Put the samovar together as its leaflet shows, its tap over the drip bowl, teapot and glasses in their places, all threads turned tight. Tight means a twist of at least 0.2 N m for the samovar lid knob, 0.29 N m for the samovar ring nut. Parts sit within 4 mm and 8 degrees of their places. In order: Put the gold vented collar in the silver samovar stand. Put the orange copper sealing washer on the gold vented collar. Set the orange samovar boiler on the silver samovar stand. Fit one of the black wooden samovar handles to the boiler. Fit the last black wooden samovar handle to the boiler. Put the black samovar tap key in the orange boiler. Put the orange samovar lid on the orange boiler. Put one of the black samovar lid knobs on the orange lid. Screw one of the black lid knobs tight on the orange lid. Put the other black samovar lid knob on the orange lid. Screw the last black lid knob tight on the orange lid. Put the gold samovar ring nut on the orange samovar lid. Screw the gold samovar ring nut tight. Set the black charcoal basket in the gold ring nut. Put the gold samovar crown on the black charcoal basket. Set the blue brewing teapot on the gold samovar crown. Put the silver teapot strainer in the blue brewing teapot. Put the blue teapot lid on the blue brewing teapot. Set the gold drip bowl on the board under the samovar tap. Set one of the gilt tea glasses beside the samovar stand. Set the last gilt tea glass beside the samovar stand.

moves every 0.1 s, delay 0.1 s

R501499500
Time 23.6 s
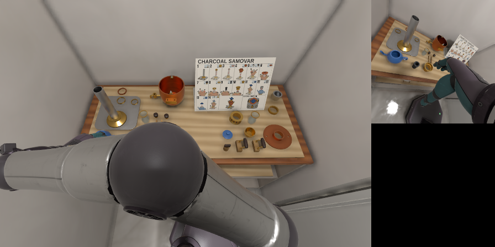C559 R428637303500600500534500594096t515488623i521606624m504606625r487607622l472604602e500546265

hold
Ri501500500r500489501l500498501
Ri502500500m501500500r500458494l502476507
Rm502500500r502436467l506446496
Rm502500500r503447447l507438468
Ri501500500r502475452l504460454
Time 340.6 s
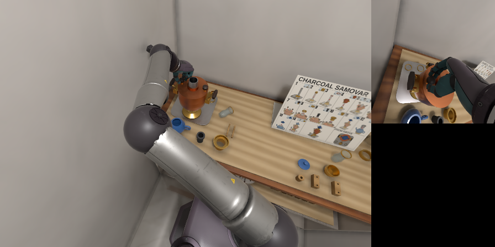C559 R500650403501600500567499574022t515527624i524565626m506564626r490541556l478542551e488577294

R501500498500440501500i500503500m500503500
R501499499501440501500i500502500r500500503l500499501
R500498499501443500500m500501500r500499503l501498505
R499496499502445501500r500499507l500499504e594471532
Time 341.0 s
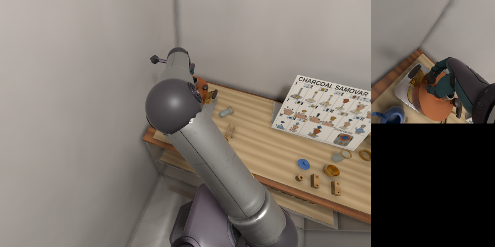C559 R500651403500600498510502599028t515525624i524569626m506568625r490541557l478541551e505559297

R499494499502450501500l500499503e587485531
R499493500502465502500l500500502
Rr500500502
Rr500500502l500500502
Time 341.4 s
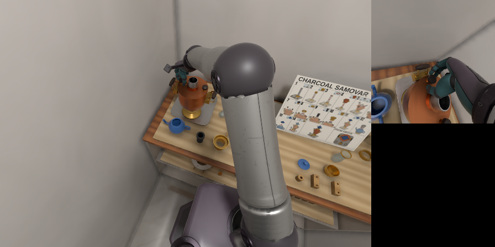C559 R500651403501600499455501589029t515525624i524569626m506569625r490540563l478540556e532551307

Rr500500502
Rr500500502l500500502
hold
Rl501500501
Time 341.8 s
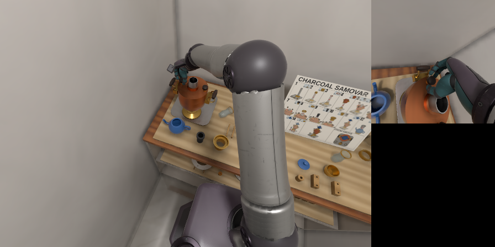C559 R500650403500600500450500587029t515525624i524569626m506569625r490540566l478540558e536551308

Rt500504501i500494500m500495500l501499501
hold
Rt500504500i500494500m500495500
Rt500501500i499494500m500495500
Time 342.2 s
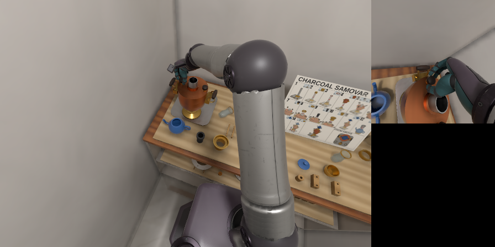C559 R500650403500600500450500587023t515527625i524565626m506565626r490540566l479539559e536551308

R501499499500501500500t500506498i499496499m500497499r500500499
Rt501515496i499493497m500494497r500500497l500501498
R501499498500505500500t502523493i498490496m500491495l501500497
R501500498500519499500t502523493r500500497
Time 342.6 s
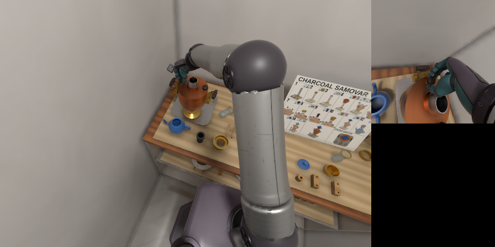C559 R500650403500600500451500587020t515528624i524563625m506563625r490540565l479539558e535551308

R501500498500535499500i498489497m500490496r500500497l501500498
R500500498500547499500r500500497l500500498
R501499498501553500500r500500497l500500498
R501499498501556499500t503520493r500500497l500500498
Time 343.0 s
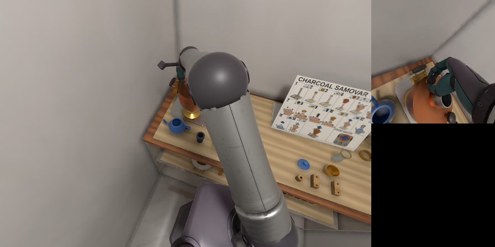C559 R500650403500600499488501599019t515530624i524563626m507564625r490540561l479539555e519553302

R501498498501561499500
R500498498501566499500r500501497l500501498
R500498498502553498500
hold
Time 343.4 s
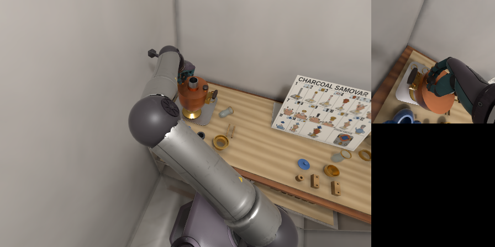C559 R500650403499600499555501583019t515529624i525563626m507564625r490540558l479540553e492570294

Rr500501499l500501499
R501498498500503500500
hold
Rr499501499l500501499
